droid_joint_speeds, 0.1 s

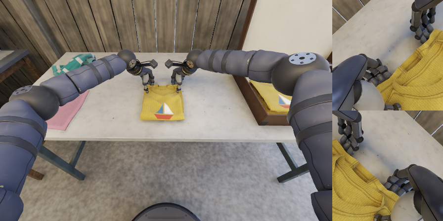R joints 97 15 -117 60 96 -40 36, 706 -52 18, -10 11 -99, 96 26 -7, 53, tips 15 12 124, 21 79 125, 4 81 125, -13 80 121, -28 82 110. L joints 80 23 -84 63 72 -56 30, 704 88 18, -10 -11 -99, -96 26 7, 52, tips 15 -13 124, 21 -81 126, 4 -80 125, -12 -80 122, -27 -82 109. Torso joints 556. Base. Head 0 49. Camera 127 0 485, 66 0 -75, 0 -100 0

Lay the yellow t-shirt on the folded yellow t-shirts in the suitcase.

[0.02, 0.03, -0.01, 0.06, -0.03, 0.01, 0.05, 0.54, 0.000, 0.019, 0.000, 0.000, -0.014, 0.000, 0.000, -0.016, 0.000, 0.000, -0.015, 0.000, 0.000, 0.000, 0.000, -0.01, 0.05, -0.01, 0.11, -0.03, -0.01, 0.07, 0.54, 0.002, -0.012, 0.000, 0.000, 0.012, 0.000, 0.000, 0.016, -0.002, 0.000, 0.015, 0.000, 0.000, 0.015, 0.000, 0.000, 0.000, 0.000, 0.00, 0.00, 0.00]
